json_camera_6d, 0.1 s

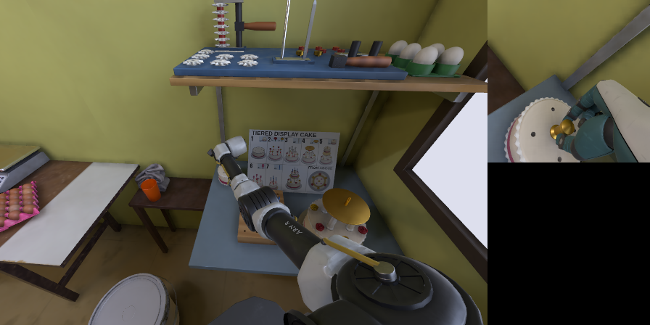R -75 13 920, -1 73 68, -27 -66 70, 4, tips 15 33 125, 16 61 126, 7 44 74, -10 40 66, -21 39 60. Base. Head -32 40. Camera 699, 0 -76 -65
{"arm": {"position": [-0.075, 0.013, 0.920], "rotation": [-0.962, 0.176, -0.209, -0.273, -0.656, 0.703], "gripper": 0.004, "thumb": [0.015, 0.033, 0.125], "index": [0.016, 0.061, 0.126], "middle": [0.007, 0.044, 0.074], "ring": [-0.010, 0.040, 0.066], "little": [-0.021, 0.039, 0.060]}, "base": [0.000, 0.000, 0.000], "head": [-0.558, 0.700]}

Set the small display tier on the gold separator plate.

{"arm": {"position": [-0.075, 0.012, 0.920], "rotation": [-0.962, 0.176, -0.210, -0.273, -0.657, 0.703], "gripper": 0.000, "thumb": [0.016, 0.041, 0.122], "index": [0.017, 0.053, 0.123], "middle": [0.007, 0.044, 0.072], "ring": [-0.010, 0.040, 0.064], "little": [-0.021, 0.039, 0.059]}, "base": [0.000, 0.000, 0.000], "head": [-0.558, 0.701]}
